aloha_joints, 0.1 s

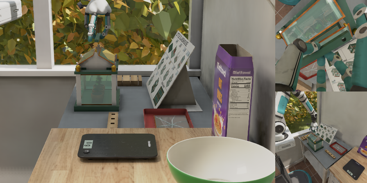R joints -19 26 117 -1 38 14, 504 152 284, 0 -1 -100, 100 10 0, 13, tips 0 -16 147, 89 -29 145, 8 11 146, -8 12 146, -89 -29 145. Torso joints 912. Base. Camera 809 -1714 594, -7 96 -28, 100 8 1
[-0.330, 0.445, 2.033, -0.010, 0.661, 0.240, 0.08, 0.000, -0.016, 0.147, 0.089, -0.029, 0.145, 0.008, 0.011, 0.146, -0.008, 0.012, 0.146, -0.089, -0.029, 0.145, 0.912, 0.000, 0.000, 0.000]

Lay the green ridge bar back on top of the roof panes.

[-0.325, 0.445, 2.034, 0.008, 0.662, 0.220, 0.00, 0.000, -0.007, 0.142, 0.089, -0.029, 0.146, 0.007, 0.004, 0.142, -0.007, 0.005, 0.142, -0.089, -0.029, 0.145, 0.912, 0.000, 0.000, 0.000]
